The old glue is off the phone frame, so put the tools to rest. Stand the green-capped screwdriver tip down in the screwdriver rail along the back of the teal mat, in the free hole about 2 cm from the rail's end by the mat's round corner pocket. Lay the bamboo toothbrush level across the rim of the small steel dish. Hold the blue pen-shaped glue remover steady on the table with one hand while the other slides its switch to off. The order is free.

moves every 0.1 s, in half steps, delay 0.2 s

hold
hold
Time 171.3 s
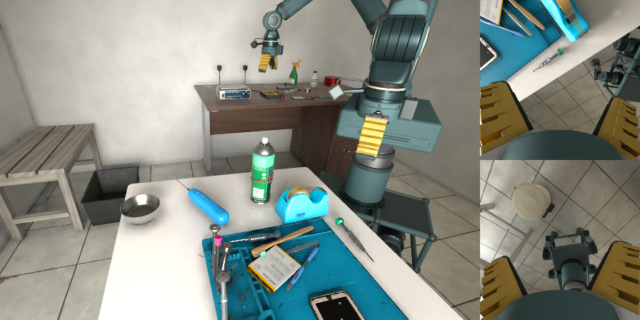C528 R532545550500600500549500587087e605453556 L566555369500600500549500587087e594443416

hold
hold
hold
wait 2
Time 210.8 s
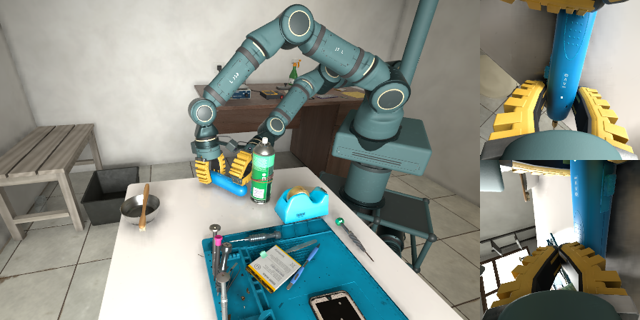C528 R500594400448544427526590536000e578542494 L482604417514598489439500421033e535503448

hold
hold
hold
hold
hold
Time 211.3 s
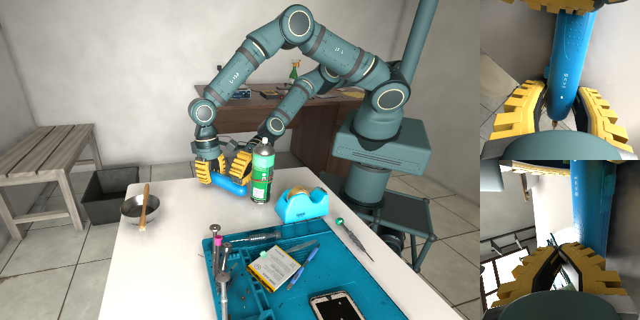C528 R500594400448544427526590536000e578542494 L482604417514598489439500421033e535503448

hold
hold
hold
hold
hold
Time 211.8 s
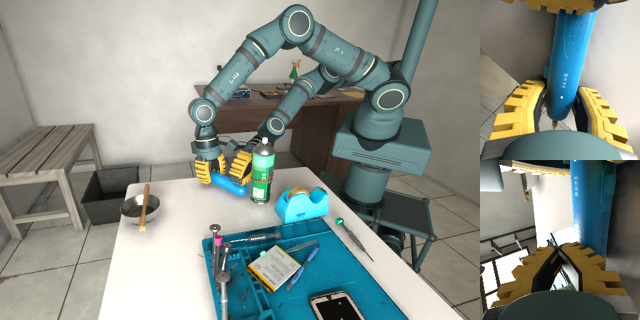C528 R500594400448544427526590536000e578542494 L482604417514598489439500421033e535503448

hold
hold
hold
hold
hold
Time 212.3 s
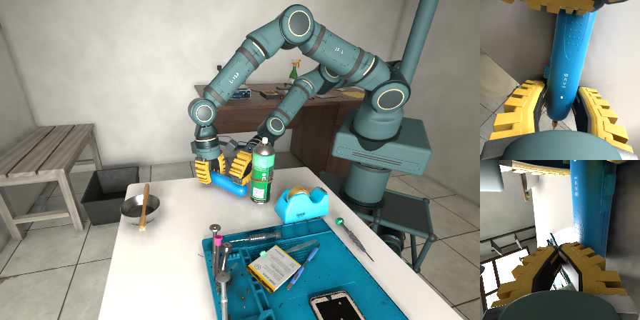C528 R500594400448544427526590536000e578542494 L482604417514598489439500421033e535503448

hold
hold
hold
hold
hold
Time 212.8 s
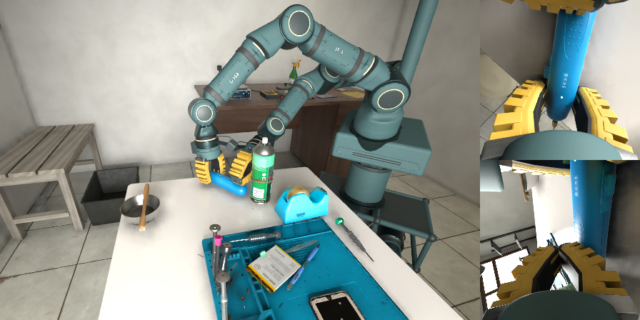C528 R500594400448544427526590536000e578542494 L482604417514598489439500421033e535503448

hold
hold
hold
L500502497
L503502495
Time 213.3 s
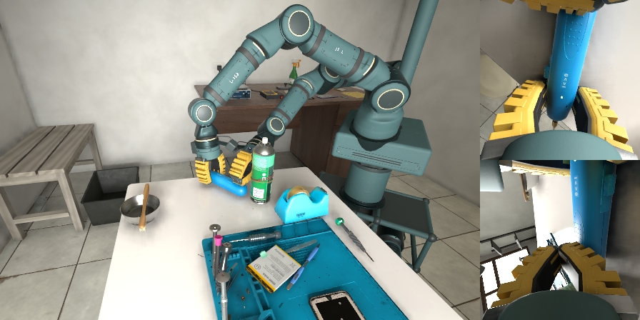C528 R500594400448544427526590536000e578542494 L482604417514598489439500421033e535503448

L508502491
L509502489
L511502488
L512502487
L512502487
